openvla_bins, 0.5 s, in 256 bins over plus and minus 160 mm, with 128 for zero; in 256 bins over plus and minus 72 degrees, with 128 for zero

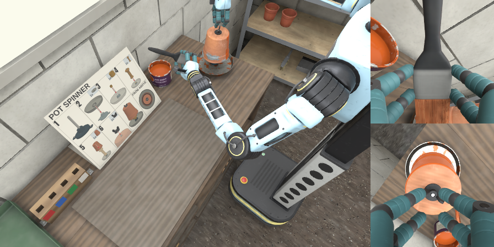R 153 -452 1073, 0 53 85, 14 84 -52, 15, tips 19 -16 131, 19 16 131, -19 16 131, -19 -16 131. L -12 -295 1102, -34 -69 63, 44 -72 -54, 44, tips 19 30 131, 19 -30 131, -19 -30 130, -19 31 131. Base. Camera 935, -1 -53 -85

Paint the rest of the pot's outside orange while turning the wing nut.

128 128 128 128 181 212 35 128 128 128 128 128 128 128 128 128 128 128 128 93 107 117 111 104 148 67 128 128 128 128 128 128 128 128 128 128 128 128 128 128 128
